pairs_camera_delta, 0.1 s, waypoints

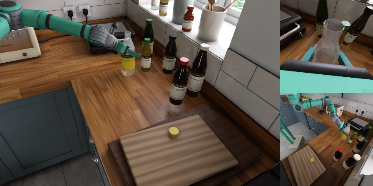R -44 -226 1130, 53 12 84, 72 47 -52, 76. Camera 1589, 3 -76 -65

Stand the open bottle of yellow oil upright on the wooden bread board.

position x=+0 y=+0 z=+0 rotation rx=+0.0 ry=-0.4 rz=+0.2 grip=-1
